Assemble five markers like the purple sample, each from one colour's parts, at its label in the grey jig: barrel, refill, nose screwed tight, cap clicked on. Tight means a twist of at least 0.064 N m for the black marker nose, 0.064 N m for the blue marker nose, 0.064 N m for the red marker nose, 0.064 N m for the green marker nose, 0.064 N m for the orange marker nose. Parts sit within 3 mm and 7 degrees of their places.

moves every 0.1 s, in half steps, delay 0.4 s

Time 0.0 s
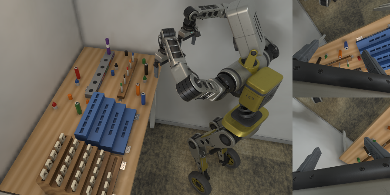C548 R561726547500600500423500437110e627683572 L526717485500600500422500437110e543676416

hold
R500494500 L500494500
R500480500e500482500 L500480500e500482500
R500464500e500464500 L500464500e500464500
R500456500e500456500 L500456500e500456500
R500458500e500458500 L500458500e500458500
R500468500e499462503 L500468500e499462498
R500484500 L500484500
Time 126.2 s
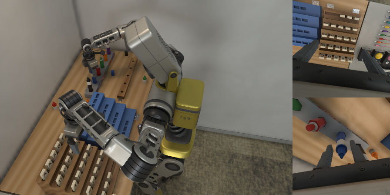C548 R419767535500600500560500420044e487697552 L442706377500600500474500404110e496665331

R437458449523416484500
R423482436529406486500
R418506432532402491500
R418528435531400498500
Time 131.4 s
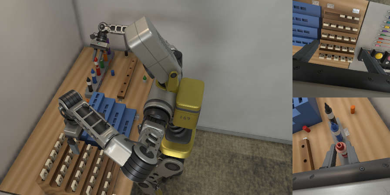C548 R422757552474571434407500537025e505714564 L442706377500600500474500404110e496665331

R500522500
R500516500
R500510500
hold
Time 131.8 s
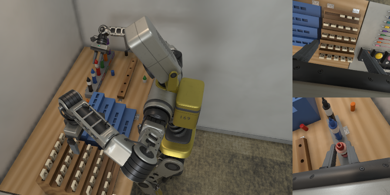C548 R422762552474571434407500537025e504716564 L442706377500600500474500404110e496665331

R500512500
hold
hold
R500510500
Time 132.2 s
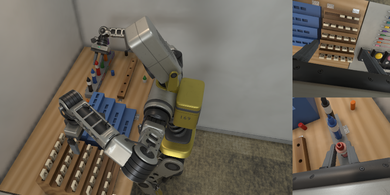C548 R422764552474570434407499537025e504718564 L442706377500600500474500404110e496665331

R500508500501500497521
hold
hold
hold
R500498500503496501500
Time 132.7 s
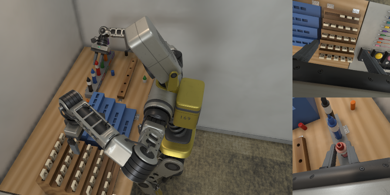C548 R422764552474570434407499536025e504718564 L442706377500600500474500404110e496665331

R501500502513468499500
R503502501527440495500
R503502498535426496500
R504502500537422499500
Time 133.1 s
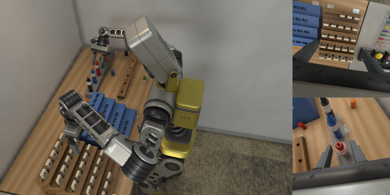C548 R422765551475571434407500536046e504718564 L442706377500600500474500404110e496665331

R504500502535422505500
R502500503534422510500
R503502505531422514500e499472503
R501502506530424520500
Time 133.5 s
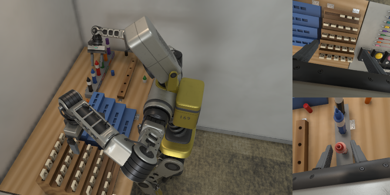C548 R423766552499582442400499501046e490715555 L442706377500600500474500404110e496665331

R500502504526424524500
R499502503521424527500
R497502502517424529500
R497502502513430530474
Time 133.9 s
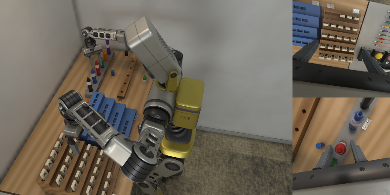C548 R423766552518593467413499451046e482710548 L442706377500600500474500404110e496665331

R497502499507456519500e531488521
hold
hold
hold
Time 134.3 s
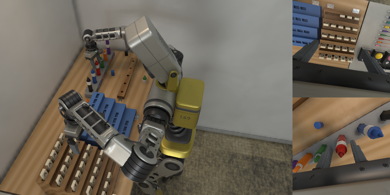C548 R423766553508600496460500408046e491706556 L442706377500600500474500404110e496665331

R500500500500500500492
R500502500500508500500
R500502500500548500500
R500504500500592500500
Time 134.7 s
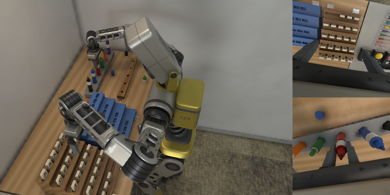C548 R423767553500600500479500402025e495704558 L442706377500600500474500404110e496665331

R500504500500612500500
R500504500501614502500
R500504500501616502500
R500504500500616500500
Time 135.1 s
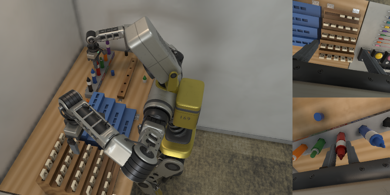C548 R423767553500600500472500404025e494704558 L442706377500600500474500404110e496665331

R498504501500616500500
R500504500500616500500
R500504500501616502500e500490500
R500504500501616502500
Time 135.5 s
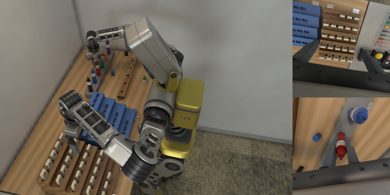C548 R423767553500600500407500464025e495704558 L442706377500600500474500404110e496665331

R500504500500616500500
R498504501500616500500
R500504500500616500500
R500504500500616500500
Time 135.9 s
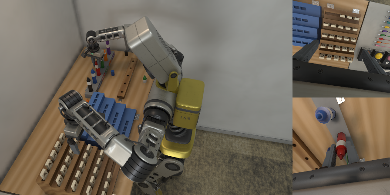C548 R423767553500600500412500548025e494703558 L442706377500600500474500404110e496665331

R500504500500616500500
R500504500500616500500e499494498
R500504500500616500500
R500504500500616500500
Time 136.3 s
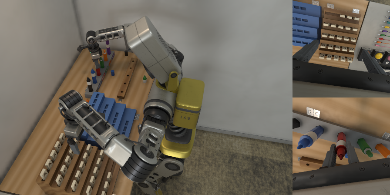C548 R423767553500600500479500598025e494703558 L442706377500600500474500404110e496665331

R500504500500616500500
R500504500500616500500e499494498
R500504500500616500500
R500504500498616501500
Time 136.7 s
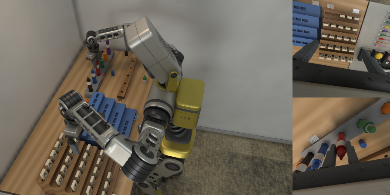C548 R423767553500600500561500579025e494701558 L442706377500600500474500404110e496665331

R500504500498616501500
R500504500498616501500e499492498
R499504498500616500500
R499504498500608500500
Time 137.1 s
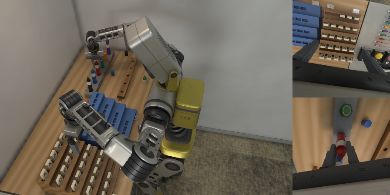C548 R423767553500600501600500505025e494700557 L442706377500600500474500404110e496665331

R500504500498568501500
hold
R500502500498504501500
hold
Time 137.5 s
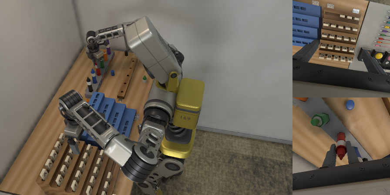C548 R423767553500600501569500427025e494699557 L442706377500600500474500404110e496665331

hold
R499500498500500500512
R499498498500492500500
R500498500498450501500
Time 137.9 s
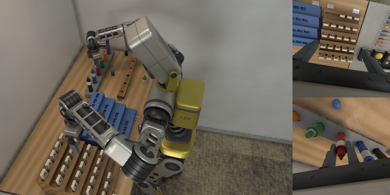C548 R423767553500600500544500410025e494698557 L442706377500600500474500404110e496665331

R500498500498404501500
R501500502500384500500
R500500500500382500500e500500500
R500500500500380500500
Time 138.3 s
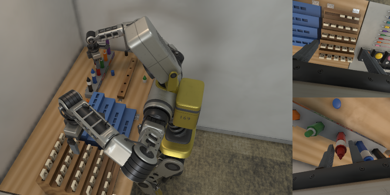C548 R423767553500600500549500413037e494698557 L442706377500600500474500404110e496665331

R498500501500380500500
R500500500500380500500
R500500500500380500500
R500500500500380500500
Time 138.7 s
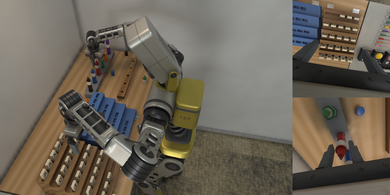C548 R423767553500600500598500479037e494700557 L442706377500600500474500404110e496665331

R500500500500380500500
R500500500500380500500
R500502500500380500500e503500501
R500500500500380500500
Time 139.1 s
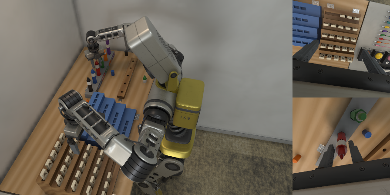C548 R423767553500600500577500564037e494701558 L442706377500600500474500404110e496665331

R500498500500380500500
R500500500500380500500
R500500500500380500500
R500502500500380500500
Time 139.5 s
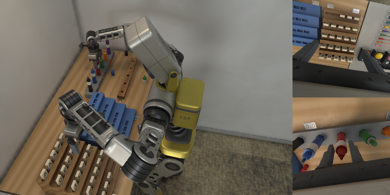C548 R423767553500600500499500600037e494702558 L442706377500600500474500404110e496665331

R500502500500382500500
R500500500500382500500e500498500
R500498500499380498500
R499498498500380500500
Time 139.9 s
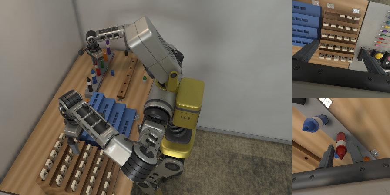C548 R423766553500600500421500561037e495703558 L442706377500600500474500404110e496665331

R500502500500388500483
R500500500500430500500
R500500500500474500500
hold
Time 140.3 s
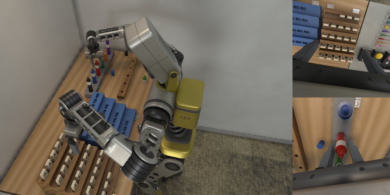C548 R423766553500600500403500478037e495704558 L442706377500600500474500404110e496665331

R500500500500508500500
R500500500500550500492
R500500500500594500500
R500500500500616500500e499492498
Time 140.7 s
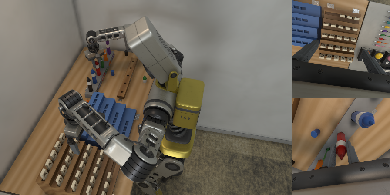C548 R423767553500600500421500439025e495705558 L442706377500600500474500404110e496665331

R500500500500620500500
R500500500500620500500
R500500500500620500500
R500500500498620501500
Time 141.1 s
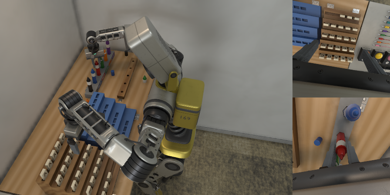C548 R423767553500600500402500481025e495705558 L442706377500600500474500404110e496665331

R502500499498620501500e497490499
R502500499500620500500
R499500498500620500500
R499500498498620501500
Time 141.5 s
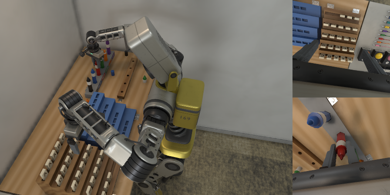C548 R423767553500600501424499565025e494703558 L442706377500600500474500404110e496665331

R499500498498620501500
R499500498498620501500
R499500498498620501500
R499500498498620501500e499492498
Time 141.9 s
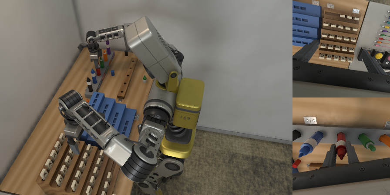C548 R423767553500600501503499600025e494702558 L442706377500600500474500404110e496665331

R499500498498620501500
R499500498500620500500
R499500498500620500500
R499500498499620503500
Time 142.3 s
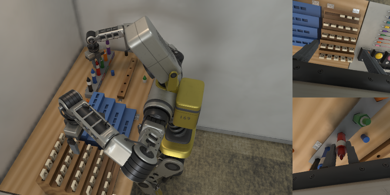C548 R423767553500600500580499560025e494702558 L442706377500600500474500404110e496665331

R500500500499620503500
R500500500498620501500e499488498
R498500501500612500500
R497500499500570500500
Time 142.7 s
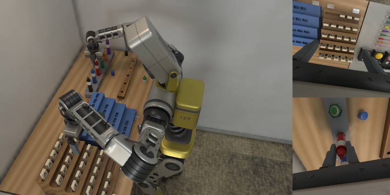C548 R423767553501600500597499475025e494700557 L442706377500600500474500404110e496665331

hold
R500500500
R500500500501500502500
hold
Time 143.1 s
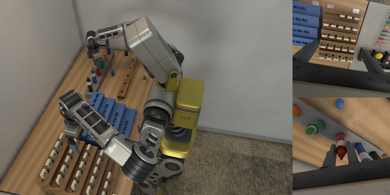C548 R423767553501600500548500412025e494698557 L442706377500600500474500404110e496665331

hold
R498500501500500500512
hold
R500502500
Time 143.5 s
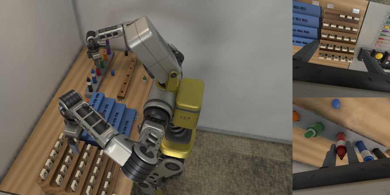C548 R423767553500600500544500410025e494698557 L442706377500600500474500404110e496665331

hold
R500500500500492500500
R500500500500450500500
R500500500500406500500
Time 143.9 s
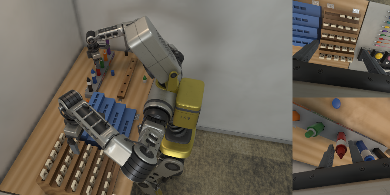C548 R423767553500600500544500410037e493698557 L442706377500600500474500404110e496665331

R501500502500386500500
R500500500500380500500
R500500500500380500500
R500500500500380500500
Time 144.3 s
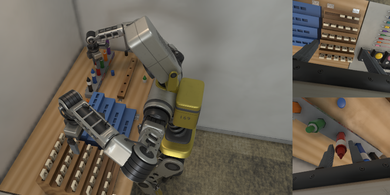C548 R423767553500600500565500424037e494698557 L442706377500600500474500404110e496665331

R500500500500380500500
R500500500500380500500e500500500
R501500502500380500500
R500500500500380500500
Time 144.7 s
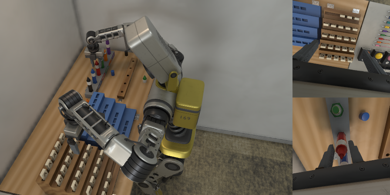C548 R423767553500600500600500502037e494700558 L442706377500600500474500404110e496665331

R500502500500380500500
R500500500500380500500
R500500500500380500500
R500500500500380500500
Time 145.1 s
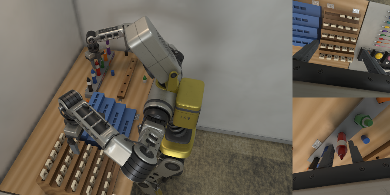C548 R423767553500600500561500579037e494701558 L442706377500600500474500404110e496665331

R500500500500382500500e500500500
R500500500500382500500
R499500498500380500500
R500500500500380500500
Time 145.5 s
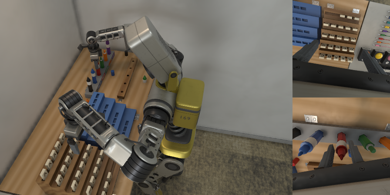C548 R423767553500600500476500597037e494703558 L442706377500600500474500404110e496665331

R500500500500380500500
R500500500500380500500
R500500500500380500500e497500499
R500500500500388500483
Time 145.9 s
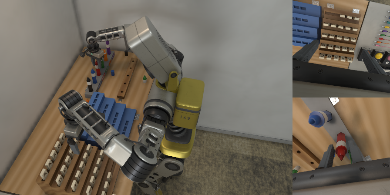C548 R423767553500600500410500543037e495704558 L442706377500600500474500404110e496665331

R500500500500430500500
R500500500500474500500
hold
R500500500500508500500
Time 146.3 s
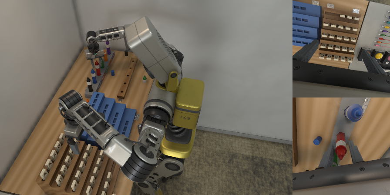C548 R423767553500600500410500457037e495704558 L442706377500600500474500404110e496665331

R500500500500550500492
R500500500500596500500
R500500500500616500500
R500500500500618500500e499490498
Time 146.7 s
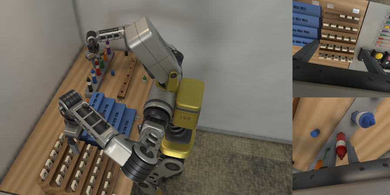C548 R423767553500600500421500439025e495705558 L442706377500600500474500404110e496665331

R500500500500620500500
R500500500500620500500
R500500500500620500500
R500500500500620500500
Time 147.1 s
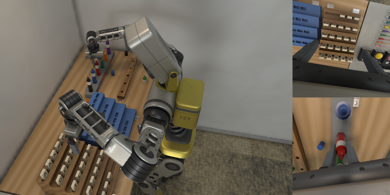C548 R423767553500600500400500504025e495705558 L442706377500600500474500404110e496665331

R500500500498620501500
R501500497498620501500e497494499
R499500498500620500500
R499500498500620500500
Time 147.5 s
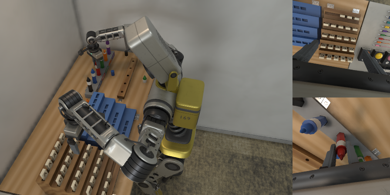C548 R423767553500600501440499580025e494703558 L442706377500600500474500404110e496665331

R500500500498620501500
R500500500498620501500e502490499
R499500498500620500500
R499500498500620500500
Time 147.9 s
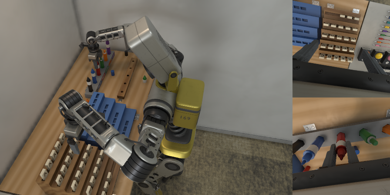C548 R423767553500600501525499597025e494702558 L442706377500600500474500404110e496665331

R499500498501620502500
R499500498499620503500
R500500500498620501500
R500500500498620501500
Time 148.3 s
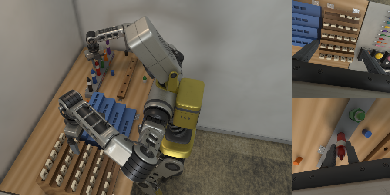C548 R423767553501600500591499541025e494701557 L442706377500600500474500404110e496665331

R500500500500620500500e498488497
R500500500500612500500
R500500500500570500500
hold
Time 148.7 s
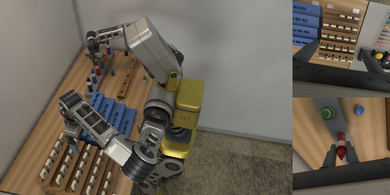C548 R423767553500600500589500454025e494700557 L442706377500600500474500404110e496665331

R500500500500504500500
hold
hold
R500500500500500500512
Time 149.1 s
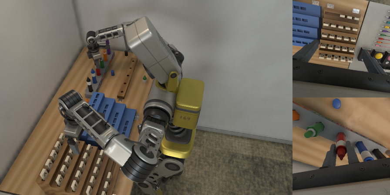C548 R423767553500600500544500410025e494698557 L442706377500600500474500404110e496665331

hold
hold
hold
R500500500500492500500
R500500500500454500500
